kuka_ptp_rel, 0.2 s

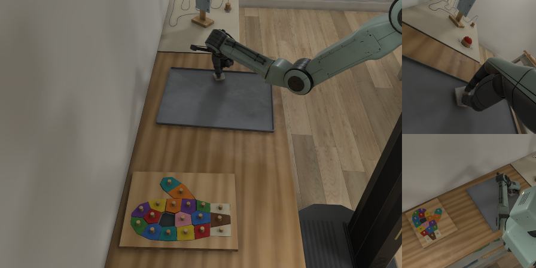R joints 32 33 66 -37 -88 73, 567 -446 39, 0 -3 -100, -29 -96 3, 1, tips 19 41 148, 21 69 151, 8 52 86, -13 48 76. Torso joints 706. Base. Camera 586 976 1046, 3 -72 -70, -100 -5 1

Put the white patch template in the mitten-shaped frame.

PTP_REL {A1 -0.62, A2 -1.04, A3 4.36, A4 0.32, A5 -1.80, A6 -3.07}
GRIP(0.0)
